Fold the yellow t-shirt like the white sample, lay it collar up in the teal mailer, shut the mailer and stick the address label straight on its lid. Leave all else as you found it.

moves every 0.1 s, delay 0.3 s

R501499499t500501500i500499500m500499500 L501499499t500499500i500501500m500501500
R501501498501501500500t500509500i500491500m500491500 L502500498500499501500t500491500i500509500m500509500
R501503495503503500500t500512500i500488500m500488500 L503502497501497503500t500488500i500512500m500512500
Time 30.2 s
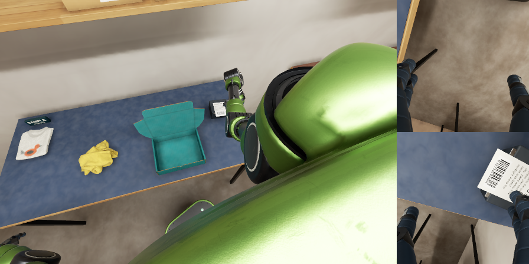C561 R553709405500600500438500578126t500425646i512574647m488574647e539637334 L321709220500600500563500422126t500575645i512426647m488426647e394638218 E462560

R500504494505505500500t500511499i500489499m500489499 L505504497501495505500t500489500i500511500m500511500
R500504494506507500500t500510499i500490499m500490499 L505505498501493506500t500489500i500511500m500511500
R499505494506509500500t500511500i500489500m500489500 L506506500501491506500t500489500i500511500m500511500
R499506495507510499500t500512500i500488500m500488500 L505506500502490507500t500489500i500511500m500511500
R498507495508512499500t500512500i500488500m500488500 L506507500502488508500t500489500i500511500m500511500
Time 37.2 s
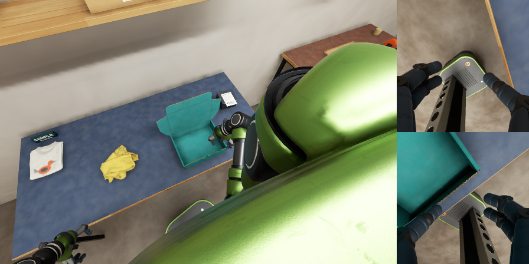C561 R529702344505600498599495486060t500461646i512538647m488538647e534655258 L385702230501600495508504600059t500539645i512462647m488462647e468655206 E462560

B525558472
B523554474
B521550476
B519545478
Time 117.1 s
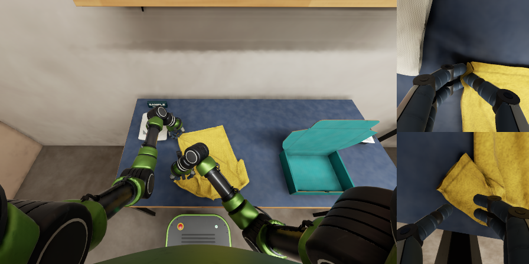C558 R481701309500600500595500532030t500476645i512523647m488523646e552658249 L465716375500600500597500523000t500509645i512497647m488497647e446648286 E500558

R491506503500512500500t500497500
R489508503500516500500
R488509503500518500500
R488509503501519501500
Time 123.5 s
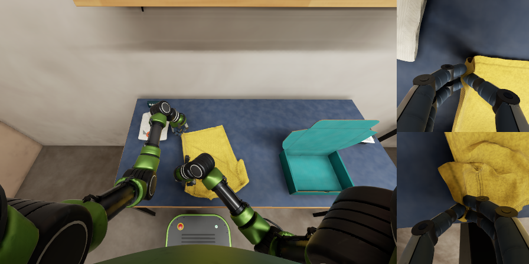C558 R486698302500600501600500501000t500496646i512508647m488509646e561658239 L472706376500600500596500527000t500509645i512497647m488497647e448648285 E500558

R526494503499492500500 L512497502
R526495503500492500500 L512497502
R526497504500493500500 L512498502
R526500504500493499500 L512500503
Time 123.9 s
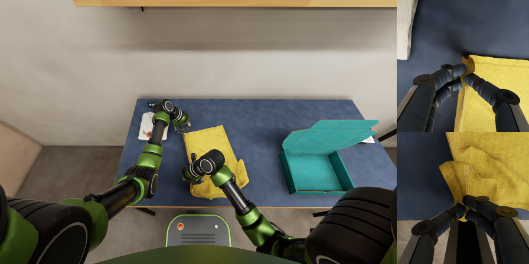C558 R494695303500600501599500511000t500496646i512508647m488509646e562657236 L475705378500600500596500527000t500509645i512497647m488497647e450647287 E500558

R526503504500494499500 L513501503
R525507504500494500500 L513503503
R525509504500494500500 L513504502
R524511504500494500500 L513505502
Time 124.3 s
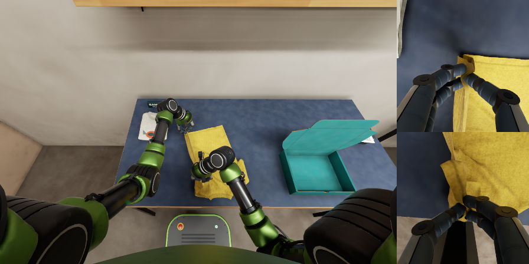C558 R504694305500600500598500520000t500496646i512508647m488509646e561657234 L480704379500600500596500527000t500509645i512497647m488497647e451646288 E500558

R523512505500494499500 L513506503
R522514505500494499500 L512507503
R520516504500494499500 L511508502
R518518503500494500500 L510509502
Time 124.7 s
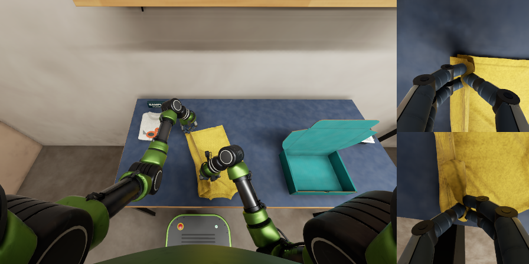C558 R513697307499600500596501527000t500496646i512508647m488509646e560657232 L484706380500600500596500527000t500509645i512497647m488497647e453645290 E500558

R516519503500494500500 L509509502
R514518503500495500500 L507509501
R512518502500496499500 L506509500
R509516501500497499500 L504508500
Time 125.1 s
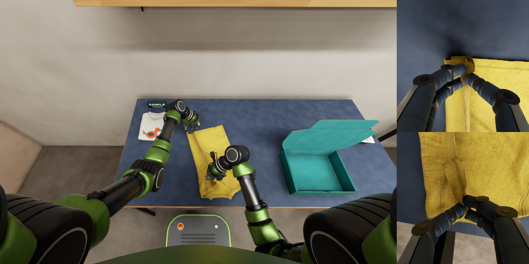C558 R520703309500600500594500534000t500496646i512508647m488509646e559657232 L488709381500600500596500527000t500509645i512497647m488497647e455643292 E500558

R506514501500497499500 L503507500
R504512501500497500500 L502505500
R503510500 L502504500
hold
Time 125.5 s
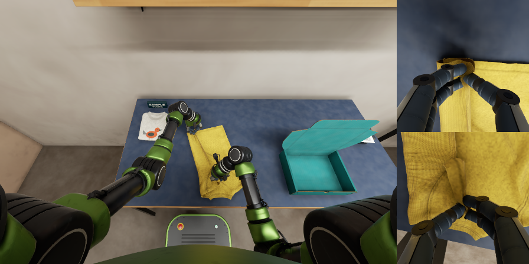C558 R524709310500600500592500539000t500496646i512508647m488509646e558657232 L491712382500600500596500527000t500509645i512497647m488497647e456642294 E500558

R501502499
L500500499
hold
hold
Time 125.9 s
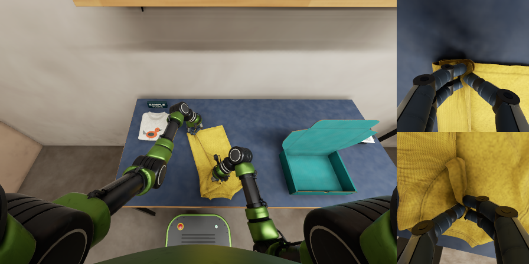C558 R526713311500600500591500542000t500496646i512508647m488509646e558657233 L492714382500600500596500527000t500509645i512497647m488497647e456642294 E500558

hold
hold
R499500499
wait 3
R500500499499500503500 L499499499499499503500
R500500499498500507500 L498499499499499507500
R501500500497501511500 L498498499498500511500
R502500500496502514500 L498499499497500513500
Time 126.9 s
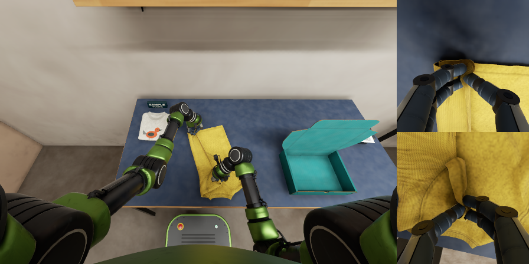C558 R526713311500600500591500542000t500496646i512508647m488509646e558657233 L492715382500600500596500527000t500509645i512497647m488497647e456642294 E500558

R503500500495502516500 L498499499496500514500
R503500500495502517500 L498499499496500515500
R502500500495502517500 L498499498496500515500
R502500500495502517500 L497498498496500515500
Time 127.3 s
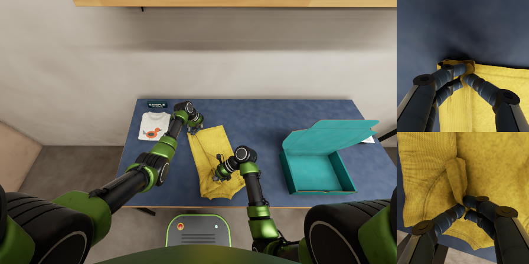C558 R526713311486599495590515540000t500496646i512508647m488509646e556657234 L491714382487599497595513527000t500509645i512497647m488497647e459640296 E500558

R502501499495502516500 L497498498496500515500
R502501499495502516500 L497499498496500514500
R501501500495502514500 L498499499497500512500
R501501499496502511500 L497499499497500510500
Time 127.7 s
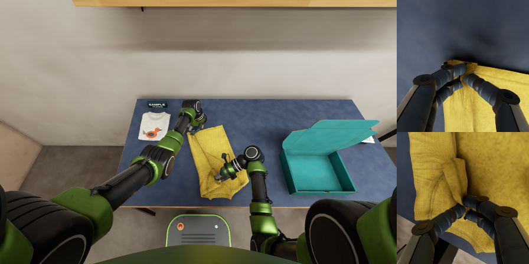C558 R526713311465593490586536536000t500496646i512508647m488509646e555658237 L490714381470595491591532526000t500509645i512497647m488497647e464635301 E500558

R500500499498501506500
hold
R499499499500500501500 L499499498500500501500
hold
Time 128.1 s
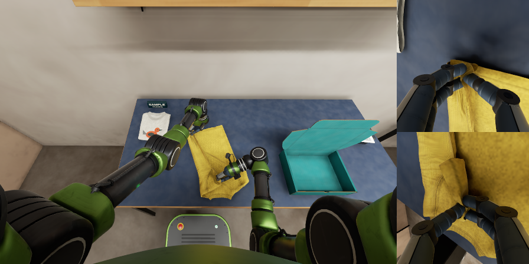C558 R526714311450586485580552531000t500496646i512508647m488509646e555658240 L488714381456589487586546524000t500509645i512497647m488497647e469628307 E500558

hold
Ri500487494m500488495 Li500513494
Rt500510494i500492496m500492497 Lt500490495i500507496m500507496
Rt500497498i500501499m500501499 Lt500501499i500495499m500495499
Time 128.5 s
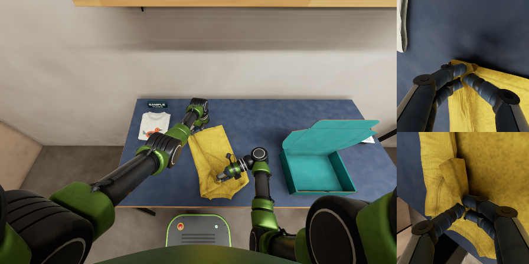C558 R526714311449585485579553531000t500496646i512508647m488509646e555658241 L488714381455588486585547524000t500509645i512497647m488497647e470627308 E500558

Rt500487499i500508500m500507500 Lt500508500i500487500m500487500
Rt500486500i500509500m500509501 Lt500510501i500486500m500486500
Rt500488501i500508501m500508501 Lt500509501
Rt500496500i500504500m500504500 Lt500504500i500496500m500495500
Ri500501500m500501500 Lt500501500m500499500
Rt500501500
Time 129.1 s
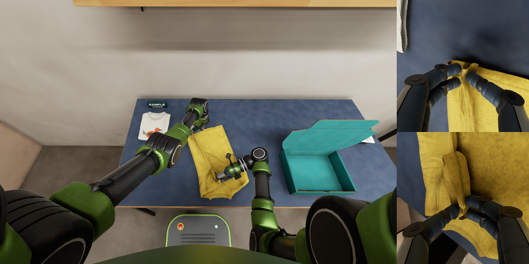C558 R526714311449585485579553531011t500486645i512514646m488514646e555658241 L488714381455588487585547524011t500515645i512487646m488487646e470626308 E500558

hold
Rt500504499i500496499m500496499
Rt500508497i500493498m500493498
Rt500508497i500493498 L500499499
R503500501500501499500t500504499i500497499m500497499 L503499501
R506500502500501497500t500500501 L508499503501500499500
R512499505500502495500t500498502i500501501m500501501 L513498504501500498500
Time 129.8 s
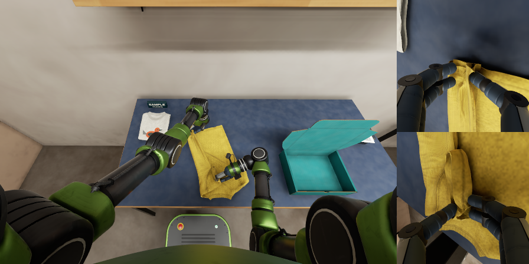C558 R526714311449585485579553531012t500485644i512514646m488514646e555658241 L488714381455588487585547524018t500518645i512483646m488483646e470626308 E500558

R515498508500503493500t500497501 L517497503
R517496511500505492500t500498501i500501501m500501501 L516495502501500496500
R517495512500506491500 L513494500501500495500
R514492511500507489500 L507491494502500492500
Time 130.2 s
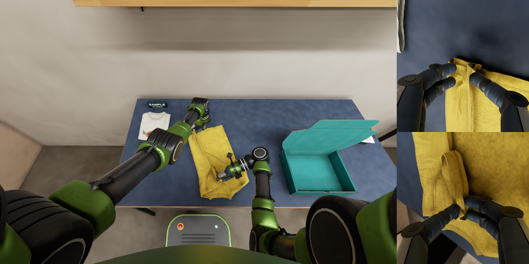C558 R528714312451586486581551530006t500488644i512511645m488511645e555658241 L491714382455589487585546524018t500518645i512483646m488483646e472623311 E500558

R509489510500508487500t500499500i500501500m500501500 L503486490503500490500
R506486508501508487500 L500483484503500489500
R504485507501507489500t500496501i500505501m500504501 L499481483503500489500
R504484507501506490500i500504501 L499481482503500490500
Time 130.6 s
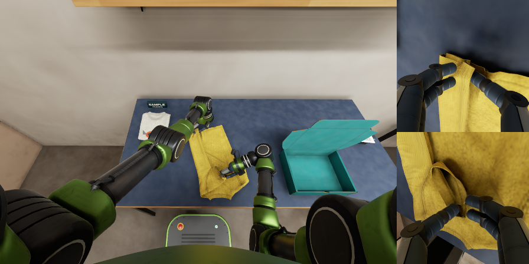C558 R534712316460591489588542524009t500486645i512512646m488513646e555658242 L496712383460591488588541525018t500518645i512483646m488483646e472623310 E500558

R503484508501505491500 L499481482502500492500
R503484507501505492500 L499481482502500493500
R502485506501505493500m500501500 L499481482501500493500
R501487505500504494500 L498484485501500494500
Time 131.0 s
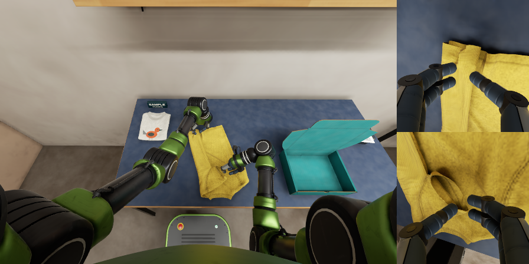C558 R537708320473596493594528517015t500483645i512516646m488515647e555658241 L497707378473596492592528526018t500518645i512483646m488483646e466638298 E500558

R500490503500503496500 L498488488501500496500
R500494502 L499493492
R500497500500501499500 L500497496500500499500
R500499500
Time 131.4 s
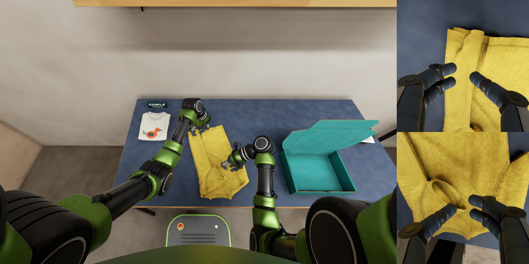C558 R538703322481598495597519511017t500482646i512516647m488517647e555658241 L497700372481598495594519527018t500518645i512483646m488483646e462644289 E500558

hold
L499499499
Rt500497500i500503500m500503500 Lt500504500i500496500m500496500
R499499506t500492500i500509500m500508500 L496499494500501499500t500509500i500491500m500491500
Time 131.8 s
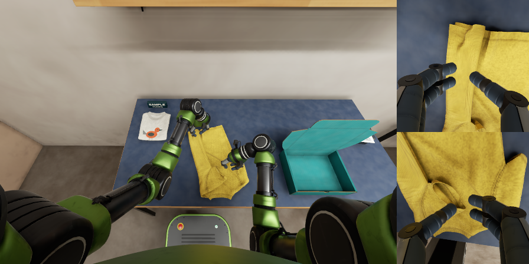C558 R538701323483598495598517510017t500482646i512516647m488517647e555658242 L497699371483598495595517527018t500518645i512483646m488483646e461645287 E500558

R499498515500500499500i500508500 L492499489
R499498528501501498500 L488499482500503498500
R499497537501502497500 L486500476500504498500
R499497545501502496500 L486500470501505497500
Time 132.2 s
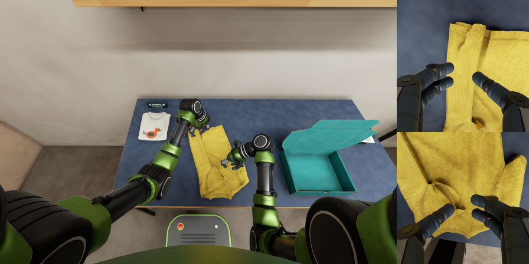C558 R538701324483598495598517510027t500477646i512521647m488521647e555658242 L496698370484599495595517526029t500524645i512477646m488478646e460646287 E500558

R499497549501502496500 L487500465501505496500
R499497551501503496500 L489499461500506496500
R499497552501503496500 L492499458500506496500
R498498552502503496500 L495499454500507496500
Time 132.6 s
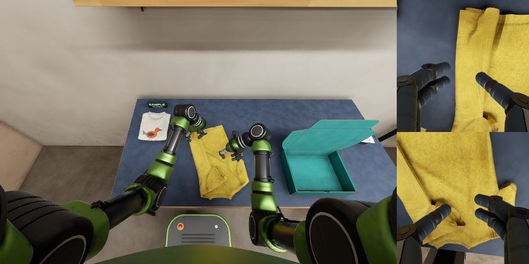C558 R538701338487599496599513508033t500474646i512525647m488525647e556658254 L492699361486599497597514522036t500527645i512474646m488474646e457650279 E500558

R497498552502503496500 L498500451500507496500
R491499549502503496500 L503501449500507496500
R484500546501503496500 L508502448500506496500
R474501542501502497500 L515503450500506497500
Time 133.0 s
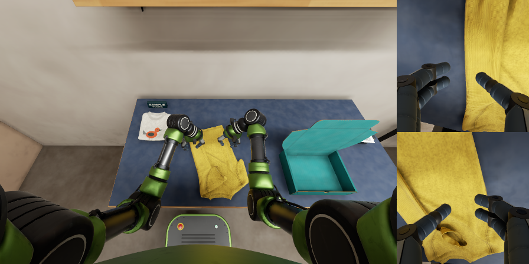C558 R537700357491600497600509504033t500474646i512525647m488525647e556654271 L490698346491600498599509514036t500527645i512474646m488474646e452655265 E500558

R467501539501502497500 L520504451500505497500
R461502534502502498500 L525505454500505498500
R458503530502502498500 L528505455500504497500
R458503526501501498500 L529505459500504497500
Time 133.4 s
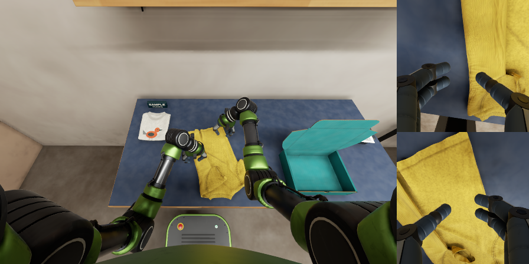C558 R531701373496600498600504501033t500474646i512525647m488525647e554648286 L494699329496600499600504506036t500527645i512474646m488474646e448658250 E500558

R460503522501501498500 L528505462500504498500
R467502517 L524504469500503498500
R475502512501501499500 L519503476500503498500
R485500506 L511502485
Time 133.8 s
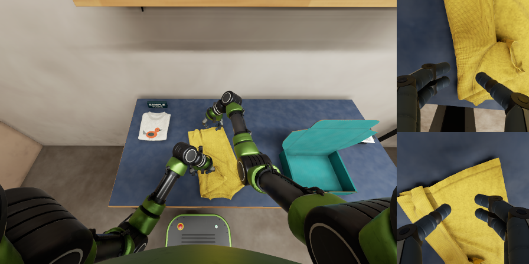C558 R516702384499600499600501500033t500474646i512525647m488525647e548641298 L504701314498600500600502501036t500527645i512474646m488474646e444658241 E500558

L505501492
hold
hold
hold
